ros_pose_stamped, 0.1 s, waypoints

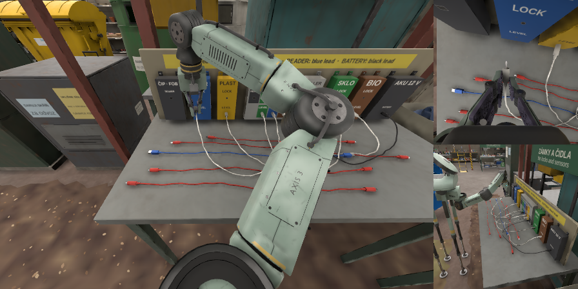R 742 81 140, 18 3 -98, 17 -99 0, 12. Base. Head 0 42. Camera 240 0 409, 74 0 -67, 0 -100 0
pose: {position: {x: 0.7417, y: 0.0814, z: 0.1396}, orientation: {x: -0.992, y: -0.084, z: -0.092, w: 0.008}}
gripper: {position: 0.0115}
base: {forward: 0.0000, left: 0.0000, turn_left: 0.000}
head: {pan: 0.001, tilt: 0.732}

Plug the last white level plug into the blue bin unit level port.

pose: {position: {x: 0.7948, y: 0.0717, z: 0.0658}, orientation: {x: -0.995, y: -0.012, z: -0.104, w: -0.001}}
gripper: {position: 0.0000}
base: {forward: 0.0001, left: -0.0004, turn_left: 0.000}
head: {pan: 0.012, tilt: 0.728}
